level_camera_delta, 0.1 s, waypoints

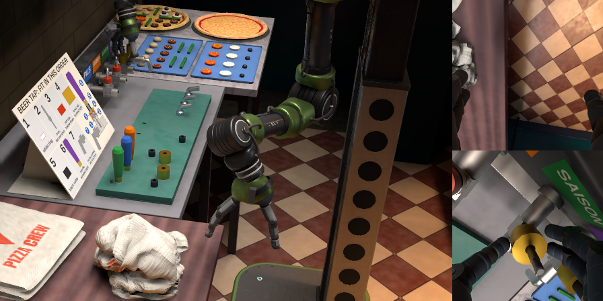R -297 867 2121, -15 97 17, -64 -23 73, 39, tips 0 -29 145, 12 27 146, -12 28 147. L 90 891 1180, -12 98 -15, 99 10 -13, 126, tips 0 75 145, 12 -74 147, -12 -74 147. Base. Camera 994, 3 50 87, 100 -6 0

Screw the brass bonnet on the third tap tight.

R501499500500458500499t500500500i500499500m500500500 L500500500501500499500
